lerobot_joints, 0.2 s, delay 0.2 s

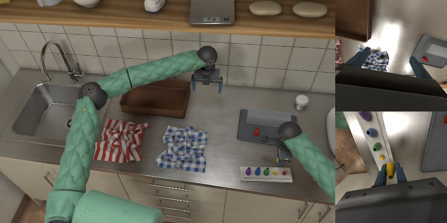R joints 58 79 -55 120 86 -96 -56, 615 -485 96, 0 -1 -100, 99 10 0, 24. L joints 102 9 -95 72 -78 90 -118, 875 -136 218, 0 0 -100, 0 -100 0, 110. Torso joints 676. Base. Camera -120 -258 1351, 58 19 -79, 20 -98 -10
{"right_j1.pos": 58.4, "right_j2.pos": 78.7, "right_j3.pos": -55.3, "right_j4.pos": 120.3, "right_j5.pos": 85.7, "right_j6.pos": -96.0, "right_j7.pos": -56.4, "right_grip.pos": 21, "left_j1.pos": 101.7, "left_j2.pos": 9.4, "left_j3.pos": -94.9, "left_j4.pos": 72.2, "left_j5.pos": -78.5, "left_j6.pos": 90.4, "left_j7.pos": -117.6, "left_grip.pos": 100, "t1.pos": 675.7, "forward.pos": 0.0, "left.pos": 0.0, "turn_left.pos": 0.0}

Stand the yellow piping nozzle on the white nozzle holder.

{"right_j1.pos": 57.2, "right_j2.pos": 81.2, "right_j3.pos": -55.1, "right_j4.pos": 124.1, "right_j5.pos": 87.0, "right_j6.pos": -94.6, "right_j7.pos": -55.9, "right_grip.pos": 18, "left_j1.pos": 101.6, "left_j2.pos": 9.3, "left_j3.pos": -94.9, "left_j4.pos": 72.0, "left_j5.pos": -78.5, "left_j6.pos": 90.5, "left_j7.pos": -117.7, "left_grip.pos": 100, "t1.pos": 675.7, "forward.pos": 0.0, "left.pos": 0.0, "turn_left.pos": 0.0}
